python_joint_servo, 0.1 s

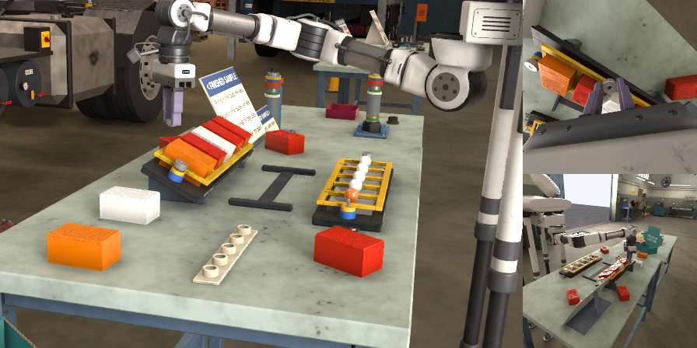R joints 25 101 -84 75 -81 97 6, 826 140 148, 1 1 -100, 71 -71 0, 25. Torso joints 624. Base. Camera 338 1579 427, 19 -95 -25, -98 -21 4
arm.servo_j([0.439, 1.754, -1.466, 1.314, -1.420, 1.701, 0.109])
arm.gripper.move(0.025)
torso.move(0.624)
base.move(0.000, 0.000, 0.000)

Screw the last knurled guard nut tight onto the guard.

arm.servo_j([0.464, 1.771, -1.431, 1.421, -1.386, 1.727, 0.035])
arm.gripper.move(0.019)
